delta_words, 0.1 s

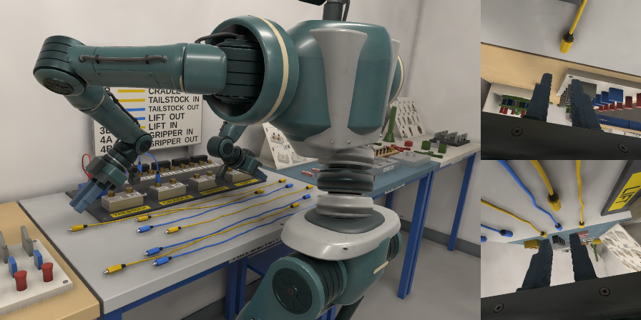R 85 344 1118, 62 56 55, -67 2 74, 23. L -367 341 790, -55 69 -47, 66 1 -75, 23. Base. Camera 408, 1 25 97, 100 -6 0

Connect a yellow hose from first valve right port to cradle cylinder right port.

R right 1 down 10 tipaway 0 L down 10 near 1 tipaway 0 B500500500
